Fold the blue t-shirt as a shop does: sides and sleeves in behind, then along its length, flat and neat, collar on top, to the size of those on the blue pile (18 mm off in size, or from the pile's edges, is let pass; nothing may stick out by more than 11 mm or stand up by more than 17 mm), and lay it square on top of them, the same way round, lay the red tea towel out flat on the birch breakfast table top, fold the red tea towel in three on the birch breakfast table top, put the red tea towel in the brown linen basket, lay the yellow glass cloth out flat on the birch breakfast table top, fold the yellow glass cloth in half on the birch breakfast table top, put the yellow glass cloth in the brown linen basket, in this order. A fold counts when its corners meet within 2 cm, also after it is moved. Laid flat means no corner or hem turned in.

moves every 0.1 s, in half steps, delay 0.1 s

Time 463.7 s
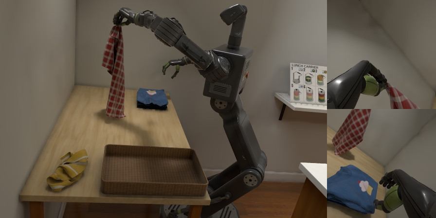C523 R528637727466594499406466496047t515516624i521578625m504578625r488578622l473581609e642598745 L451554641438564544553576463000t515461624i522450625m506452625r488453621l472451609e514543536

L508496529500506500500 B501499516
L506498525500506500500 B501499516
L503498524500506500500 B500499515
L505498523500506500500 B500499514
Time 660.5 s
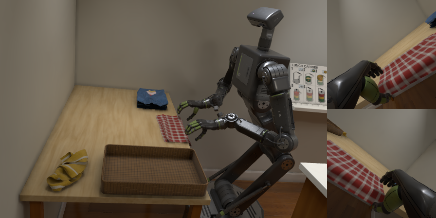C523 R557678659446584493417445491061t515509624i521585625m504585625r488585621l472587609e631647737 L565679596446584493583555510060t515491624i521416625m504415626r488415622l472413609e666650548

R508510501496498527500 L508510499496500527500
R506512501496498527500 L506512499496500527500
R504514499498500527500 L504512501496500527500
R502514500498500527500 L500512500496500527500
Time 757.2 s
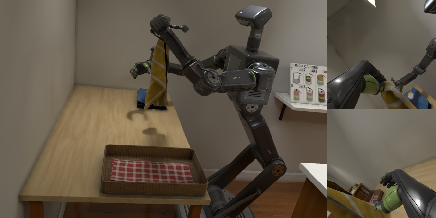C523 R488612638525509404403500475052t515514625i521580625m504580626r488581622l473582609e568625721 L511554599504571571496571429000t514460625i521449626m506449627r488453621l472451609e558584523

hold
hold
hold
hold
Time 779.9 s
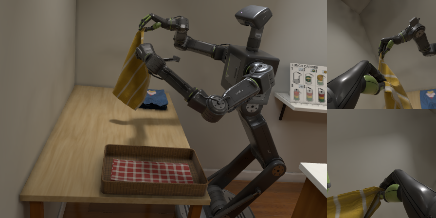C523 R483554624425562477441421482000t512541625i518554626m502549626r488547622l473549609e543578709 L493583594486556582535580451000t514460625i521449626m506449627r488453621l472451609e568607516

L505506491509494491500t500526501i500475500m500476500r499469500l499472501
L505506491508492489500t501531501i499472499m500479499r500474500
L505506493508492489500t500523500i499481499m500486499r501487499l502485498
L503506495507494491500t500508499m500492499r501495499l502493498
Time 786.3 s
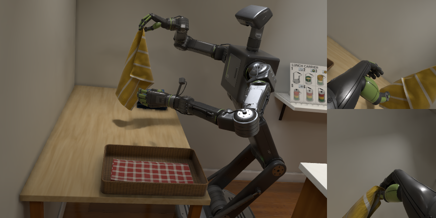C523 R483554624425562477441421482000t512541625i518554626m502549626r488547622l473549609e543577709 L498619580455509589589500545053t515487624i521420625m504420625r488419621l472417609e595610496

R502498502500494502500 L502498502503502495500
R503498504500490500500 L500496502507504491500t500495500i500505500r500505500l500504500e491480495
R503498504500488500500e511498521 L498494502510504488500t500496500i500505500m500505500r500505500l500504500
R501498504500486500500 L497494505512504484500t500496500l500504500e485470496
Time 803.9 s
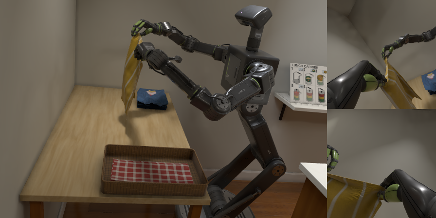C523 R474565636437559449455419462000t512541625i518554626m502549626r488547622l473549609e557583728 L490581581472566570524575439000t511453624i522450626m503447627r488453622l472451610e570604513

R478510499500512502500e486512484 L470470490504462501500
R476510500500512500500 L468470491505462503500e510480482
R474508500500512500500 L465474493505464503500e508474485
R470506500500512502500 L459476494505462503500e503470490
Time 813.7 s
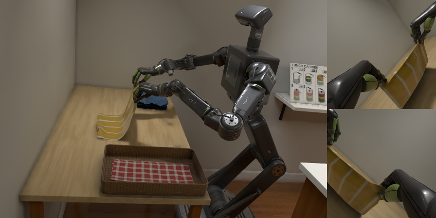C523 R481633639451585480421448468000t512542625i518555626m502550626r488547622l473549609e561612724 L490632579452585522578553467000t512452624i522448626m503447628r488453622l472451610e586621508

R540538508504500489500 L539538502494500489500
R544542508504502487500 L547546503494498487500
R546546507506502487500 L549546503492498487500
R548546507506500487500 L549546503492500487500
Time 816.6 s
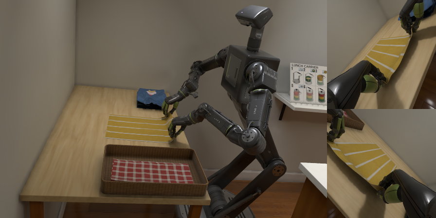C523 R533675646487599495408486463008t516539624i521561626m503561626r486563623l470564611e579621732 L542676585487599506591515461006t513460624i521440627m504438626r486438623l470436611e610633506

R520502501500500498500t500482500i500513499m501511499r501509499l501508499 L514502502t501518499i500486498m500488499r501492498l501492499
R516498502500502498500t500494500i500505500r501506499l501505499 L512500502500496498500t500507499i500495499m500494499r501493499l501494499
R510498501l501504499 L508498501500494498500t499501500r500495500
R506496501502502498500r500502500 L504496501500492498500
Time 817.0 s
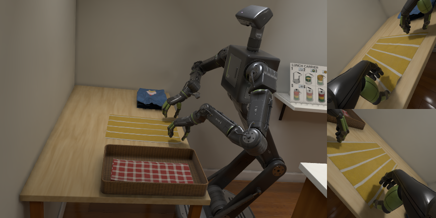C523 R536676646487599495408487464047t515516625i521578625m504577625r487577621l472578610e580621733 L545677585488599505592513464047t515484624i521422625m504423625r488424621l472422610e611634506

R506496499502502498500 L504496501500492498500
L504498501500494500500
R502496500500504500500 L504498499500494498500
R502496500502504498500 L504496499500494498500
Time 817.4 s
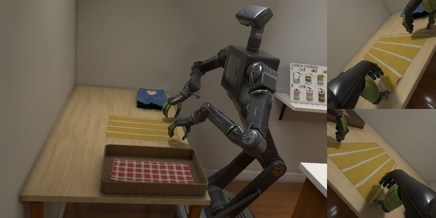C523 R537676646489599496407488465046t515516625i521577626m504577625r487578622l473580609e580622732 L545677585489599504594512468047t515484624i521422625m504423625r487422622l472420609e612636508

R502496500 L502496500498494498500
R502494500500502500500 L500496502498494500500
R502494500500502500500 L500496502500494500500
hold
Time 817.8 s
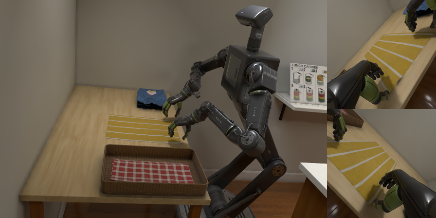C523 R537675646489599497406489467046t515516625i521577626m504577625r487578622l473580609e580622732 L545677585489599503595511472047t515484624i521422625m504423625r487422622l472420609e611637509

hold
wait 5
R500498498500504498500 L500498500500496500500
R500498498500506498500 L498498500500494498500
R500498498500508500500 L496498501500492498500
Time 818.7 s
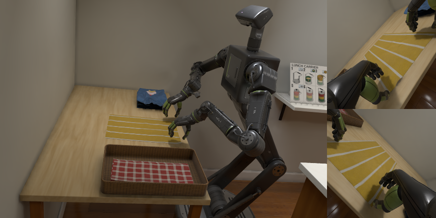C523 R537675646490599497406490468046t515516625i521577626m504577625r487578622l473580609e579622731 L545676585490599503596511475047t515484624i521422625m504423625r487422622l472420609e611638510

R500500498502510500500 L496498501500490498500
R499500496502512498500 L496498503500488498500
R497498496501514496500 L494498503498486498500
R497498496501514496500 L494500503500484498500
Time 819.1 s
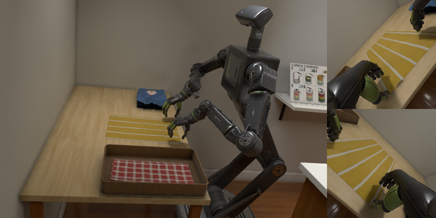C523 R537675646491600498404490474046t515516625i521577626m504577625r487578622l473580609e579625729 L545676585491600502598509480047t515484624i521422625m504423625r487422622l472420609e610640513

R497498496500512498500 L494498503499484496500
R498500498500512498500 L494498503499484496500
R498500498501512496500 L492498503499484496500
R498500498501510496500 L494500501499484496500
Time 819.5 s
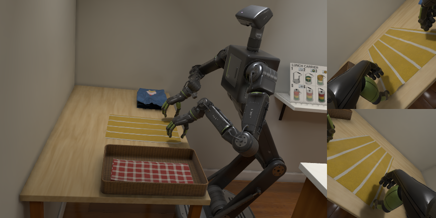C523 R536675645493600499401493485046t515516625i521577626m504577625r487578622l473580609e577628726 L543676586494600501600506493047t515484624i521422625m504423625r487422622l472420609e608644518

R497502496502508498500 L494502501500486498500
R500512498502506498500 L496510503500488498500
R500518498500504498500 L498518502500490498500e496506511
R502518500500502498500 L498516500500494498500
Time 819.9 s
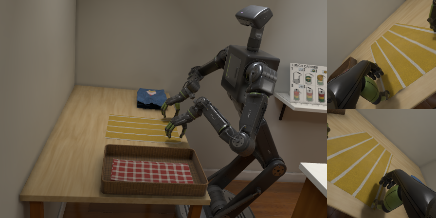C523 R535676645496600500401496491046t515516625i521577626m504577625r487578622l473580609e576630723 L541677586496600500600504503047t515484624i521422625m504423625r487422622l472420609e607646522

R502512500 L498510500500496498500
L500506500
R502500500 L502502500
hold
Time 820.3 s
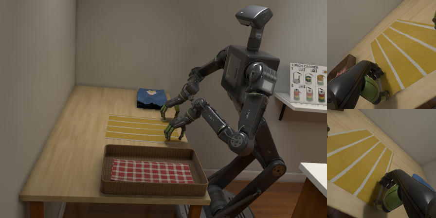C523 R535679645497600500400497492046t515516625i521577626m504577625r487578622l473580609e577631723 L541681587498600500600502508047t515484624i521422625m504423625r487422622l472420609e606647523

hold
R502510500e496498499 L504510499
R502520498 L504522501
R502516500 L502516502
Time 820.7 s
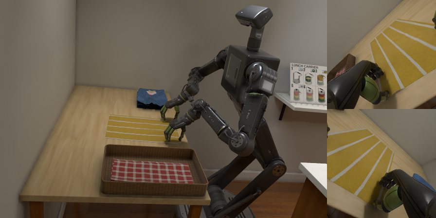C523 R535680645497600500400497492046t515516625i521577626m504577625r487578622l473580609e576631723 L541682587498600500600502507047t515484624i521422625m504423625r487422622l472420609e607647523

R502504500 L500504500
hold
hold
R500504500t500506500i500494500m500495500r500495500l500495500 Lt501495500i500504500m500505500r500505500l500505500
L500504498
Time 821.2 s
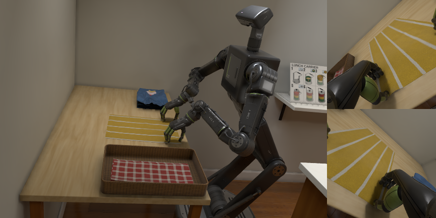C523 R535682644497600500400497492046t515517625i521577626m504577625r487578622l473580609e576631722 L541683587498600500600502507047t514484624i521422625m504423625r487422622l472420609e607647524

R498504500i500494500m500495500r500495500l500495500 Lr500505500l500505500
Rt500506500i500494500m500495500r500495500l500495500 Lt501495500i500504500m500505500r500505500l500505500
Rt501506500i500494500m500495500r500495500l500495500 L498504498r500505500l500505500
Ri500494500m500495500r500495500l500495500 Li500503500m500505500r500505500l500505500
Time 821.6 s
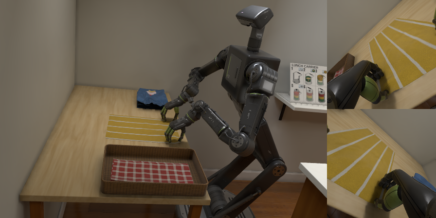C523 R535682644497600500400497492035t514520625i521569626m504571625r487571622l472573609e576631722 L541683587498600500600502507039t514482624i521428625m504429625r487429622l472427609e607648524

Rt501507500i500494500m500495500r500495500l500495500 L498504498t501501500i500503500m500505500r500505500l500505500
R498506500t501507499i500494499m500495500r500495500l500495500 L498504498i500503500m500505500r500505500l500505500
R496506501t500508499i500494499m500495500r500495500l500495500 Lm500505500r500505500l500505500
Rt501508499i500494500m500495500r500495500l500495500 L498504498i500503500m500505500r500505500l500505500
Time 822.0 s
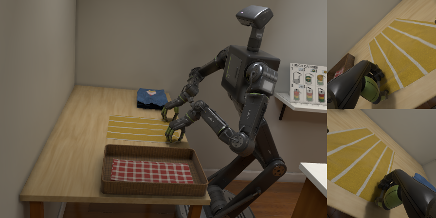C523 R535682644497600500400497492025t514524625i521563626m504565625r487565622l472567609e576631722 L541683587498600500600502507035t514482624i521431625m504434625r487435622l472433609e607647524

Rm500495500r500495500l500495500 L498504498i500503500m500505500r500505500l500505500
R498504502t501505500i500496500m500495500r500495500l500495500 Lm500505500r500505500l500505500
Rt500505500i500494500m500495500r500495500l500495500 L498504500i500503500m500505500r500506500l500505500
R496504501t500505500i500494500m500495500r500495500l500495500 Li500503500m500505500r500506500l500505500
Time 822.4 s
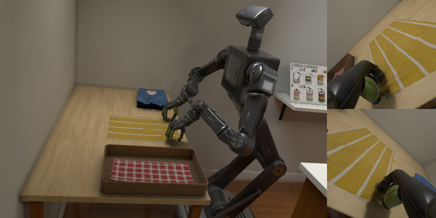C523 R534682644497600500400497492012t515530624i521556625m504558625r487559622l472560609e576631722 L540683587498600500600502507031t515483624i521434625m504440625r487441622l472440609e607647524

Rt500505500i500494500m500495500r500495500l500495500 L498504498m500505500r500506500l500505500
Rt500506500i500494499m500495500r500495500l500495500 Li500503500m500505500r500506500l501505500
Rt501506500i500495499m500495500r500494500l500495500 Li500503500m500505500r500506500l501506500
R498504502t501507500m500495500r500494500l501495500 L498504498m500505500r500505500l500506500
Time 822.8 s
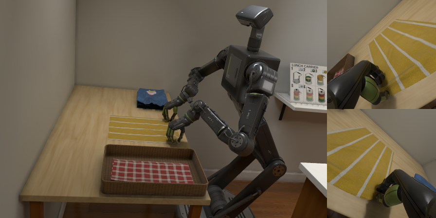C523 R534682644497600500400497492004t514533625i521551626m504553626r487553622l472555609e576631722 L540683587498600500600502507028t514484624i521437625m504445625r487448622l472445609e606647524

Rt501503499i500499499r500495500l501495500 Li500503500m500505500
R496506503t501508498i499496499m500498499 Li500503500m500505500
Rt501513496i499493497m500497498 Li500503500
Rt502514496i499492497 Li500504500
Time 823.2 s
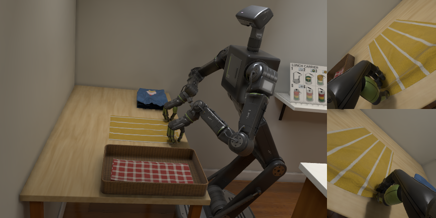C523 R534682644497600500400497492000t514536625i521549625m504550626r487547622l473549609e576631722 L540683587498600500600502507022t515484624i521441625m504452625r487453622l472451609e606647524

L498504500
Li500504500
Li500504500
Li500504500
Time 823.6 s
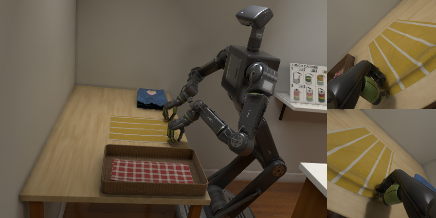C523 R534682644497600500400497492000t514536625i522549625m504550626r487547622l473549609e576631722 L539683587498600500600502507020t515484624i521445625m504454625r487453622l472451609e606647524

Li500504500
Li500505500
Li500505499
Lt500492500i500503499
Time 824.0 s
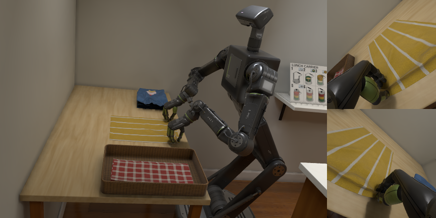C523 R534682644497600500400497492000t514536625i522549625m504550626r487547622l473549609e576631722 L539683587498600500600502507018t515484624i521449626m504454625r487453622l472451609e606647524

Lt501487499m500501500
Lt501483498i499502499m500502499
Lt501485498i499504499
Lt501489498
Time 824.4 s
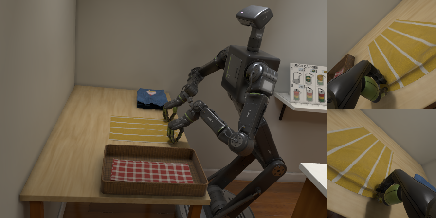C523 R534682644497600500400497492000t514536625i522549625m504550626r487547622l473549609e576631722 L539683587498600500600502507004t515472623i521453624m504455625r487453622l472451609e606647524

Li500504499
hold
Rt502517494i498490496m501496498 Lt501488498i500506498m501503499
Rt503527489i497485493m501493496 Lt502478493i499511495m501506497
Rt505533484i497482491m501492495 Lt503472489i498514493m501508496
Ri497482491 L502504500t503471488
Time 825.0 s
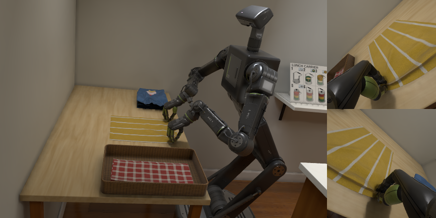C523 R533682644497600500400497492000t514537625i523548625m504550625r487547622l473549609e576631722 L539683587497600500600503507000t516469624i520455624m504454625r487453622l472451609e606647524

R500504500t505532485 Li499515493
R500502500 L504502499
Lt503471488
hold
L504500499
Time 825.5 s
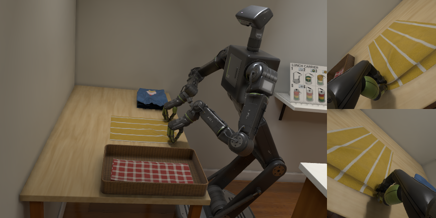C523 R533682644497600500400497492000t514538624i522549625m505550625r487547622l473549609e576631722 L539683587497600500600503507000t516468623i521454624m503455625r487453622l472451609e606647524

R500500502
hold
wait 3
R496494501500498500500 L498494498500496500500
R490484499500496500500 L493484497500494500500
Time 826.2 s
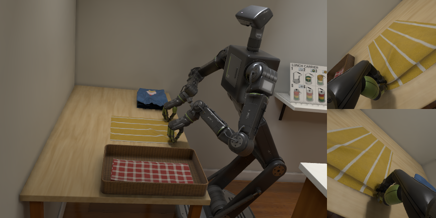C523 R533682644497600500400497492000t514538624i522549625m505550625r487547622l473549609e576631722 L540683587497600500600503507000t516468623i521454624m503455625r487453622l472451609e606647524

R481470497500494498500m500491495 L485470496500494500500
R475460496500494498500 L479460495500494498500
R465454495500496498500 L469454492
R457450494500498498500 L461450494502498498500
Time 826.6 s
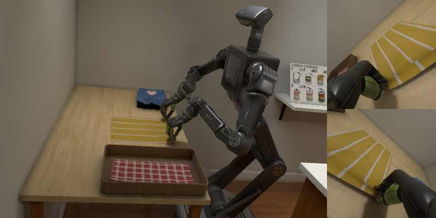C523 R530678644498600500401498489000t514538624i522549625m504550625r487547622l473549609e573629722 L537679586498600500599502511000t516467623i521454624m503455625r487453622l472451609e603647526

R452450493501500496500 L456450492501498496500
R450452493501500496500 L456452490
R450454493499500496500e463474485 L454454491499500496500e450476505
R448456493501500496500 L452456491501500496500
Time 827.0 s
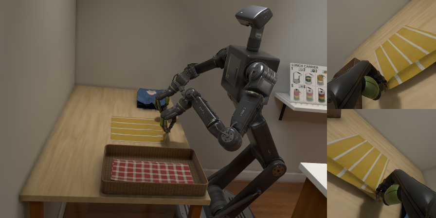C523 R519667643501600500401501487000t513538624i522549625m503550625r487547622l473549609e566625719 L527668584501600500599499513000t516467623i521454624m503455625r487453622l472451609e594645528

R444460492501500496500 L446462492501500496500
R442466492501500494500 L444470492501500494500
R438470493501500492500 L442474492501500492500
R436474491501500492500 L442478492501500492500
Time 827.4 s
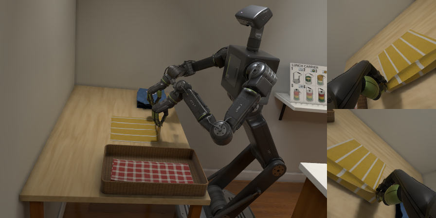C523 R509660641504600501401504487000t513538624i522549625m503550625r487547622l473549609e559620715 L517661583504600501599496513000t516467623i521454624m503455625r487453622l472451609e583640530

R436484491501500492500 L440488491501500492500
R436496493501500492500 L440498491503500492500
R436510493501500492500 L440510491503500490500
R438520493501500492500 L442518490501500490500
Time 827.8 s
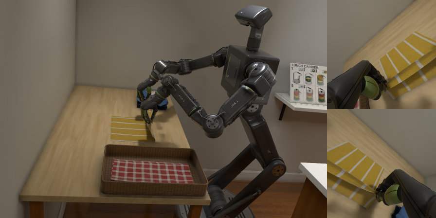C523 R493656639512599502402512487000t513539624i522549625m503550625r487547622l473549609e552617707 L503658581512599502598488513000t516467623i521454624m503455625r487453622l472451609e574634535

R442526492501500492500 L446524492501500492500
R448530493501500492500 L450528491501500494500
R459530496501500494500 L461528494501500496500
R469528496501500496500 L471524494499500496500
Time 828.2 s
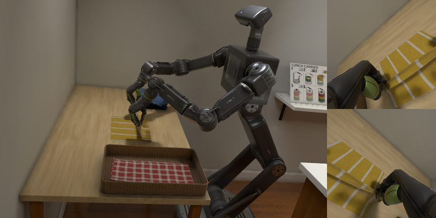C523 R481661638520598502403520487000t513539624i522549625m503550625r487547622l473549609e547616697 L491663580520598503597480512000t516467623i521454624m503455625r487453622l472451609e568630540

R482520499 L481520497500500498500
R490512499 L490512497
R496506501 L498506498500500500500
R500500500500500500500
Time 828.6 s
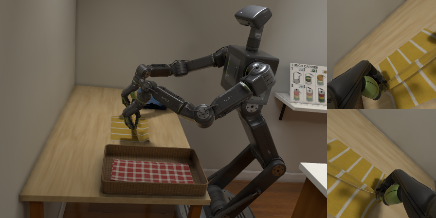C523 R475666637522597503403522487000t513539624i522549625m503550625r487547622l473549609e545616692 L485668579522597503597478512000t516467623i521454624m503455625r487453622l472451609e565628544

R502498500
hold
hold
R496502501 L498502498
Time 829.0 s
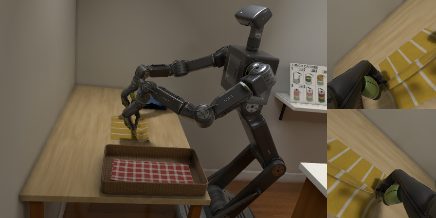C523 R475667637522597503403522487000t513539624i522549625m503550625r487547622l473549609e545616692 L485668579522597503597478512000t516467623i521454624m503455625r487453622l472451609e565628544

R490506499 L494506499
R483512496502500498500 L488510498500500498500
R477516495 L486514498499500496500
R475516494500500498500 L484516498501500496500
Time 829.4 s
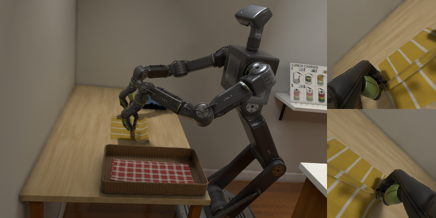C523 R473669637523597503404523488000t513539624i522549625m503550625r487547622l473549609e544616689 L484670579523597503597477512000t516467623i521454624m503455625r487453622l472451609e564628545

R479516495500500498500 L486514498
R485512496500500498500 L492510497
R492506497 L496506499500500500500
R497500496500500500500
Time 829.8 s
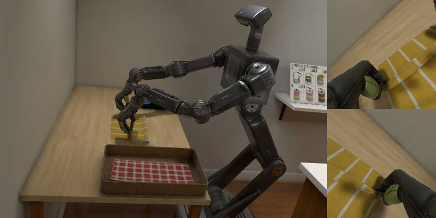C523 R467673636525597503404526488000t513539624i522549625m503550625r487547622l473549609e542615682 L480674579525597503596475512000t516467623i521454624m503455625r487453622l472451609e562626548

hold
L502498500
hold
R502498502
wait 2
R494498499 L500496500
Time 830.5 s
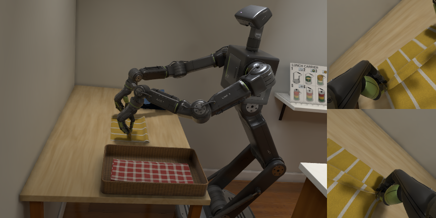C523 R467673636525597503404526488000t513539624i522549625m503550625r487547622l473549609e542615681 L480674579525597503596475512000t516467623i521454624m503455625r487453622l472451609e562626549

R485498496 L498496498
R489496496 L498498498
R498496498
hold
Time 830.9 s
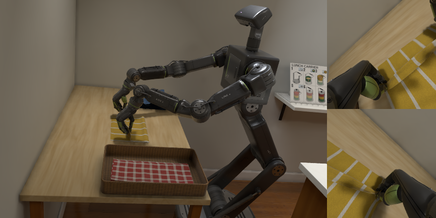C523 R464673635526597503404526488000t513539624i522549625m503550625r487547622l473549609e541613677 L479674578525597504596475512000t516467623i521454624m503455625r487453622l472451609e561625549

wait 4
R504496501
hold
hold
hold
